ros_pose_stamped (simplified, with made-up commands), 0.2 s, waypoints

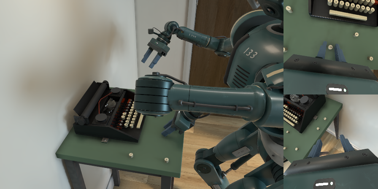R 492 -318 902, 49 48 -73, 71 -71 1, 60. L 347 53 818, 60 -6 -80, -10 -99 0, 27. Base. Camera 282 700 1444, 19 -79 -58, -98 -22 -3
right_pose: {position: {x: 0.4921, y: -0.3185, z: 0.9015}, orientation: {x: -0.858, y: -0.355, z: -0.344, w: 0.138}}
right_gripper: {position: 0.0595}
left_pose: {position: {x: 0.3465, y: 0.0529, z: 0.8176}, orientation: {x: 0.947, y: -0.048, z: 0.316, w: 0.017}}
left_gripper: {position: 0.0268}
base: {forward: 0.0000, left: 0.0000, turn_left: 0.000}

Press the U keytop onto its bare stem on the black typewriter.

right_pose: {position: {x: 0.4921, y: -0.3184, z: 0.9015}, orientation: {x: -0.858, y: -0.355, z: -0.344, w: 0.138}}
left_pose: {position: {x: 0.3466, y: 0.0530, z: 0.8174}, orientation: {x: 0.947, y: -0.048, z: 0.316, w: 0.017}}
left_gripper: {position: 0.0000}
base: {forward: 0.0001, left: -0.0002, turn_left: 0.000}
